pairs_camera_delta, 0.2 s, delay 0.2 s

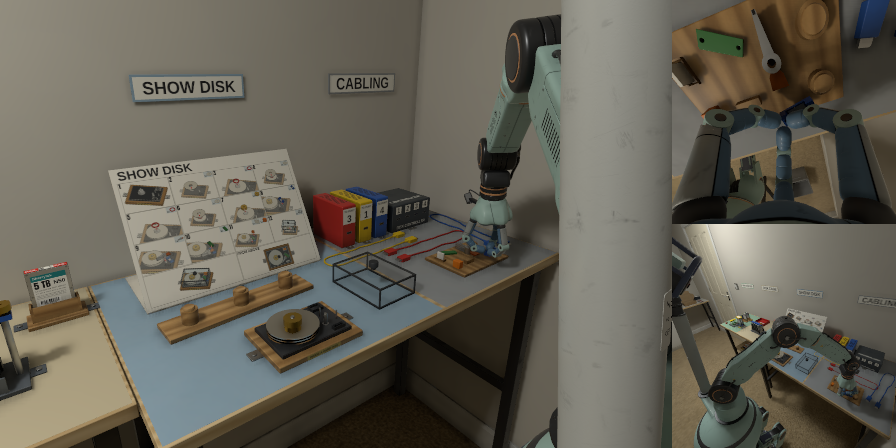R 375 71 1049, 6 91 42, 98 2 -19, 9, tips 0 -12 133, 11 6 133, -11 6 133. Base. Camera 464, 0 -94 -35

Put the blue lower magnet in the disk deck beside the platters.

position x=-57 y=-18 z=-50 rotation rx=-1.4 ry=-21.7 rz=-8.1 grip=-9 thumb thumb_x=+0 thumb_y=+9 thumb_z=-6 index index_x=-12 index_y=-7 index_z=-10 middle middle_x=+13 middle_y=-7 middle_z=-10 | base forward=+0 left=+0 turn_left=+0.0
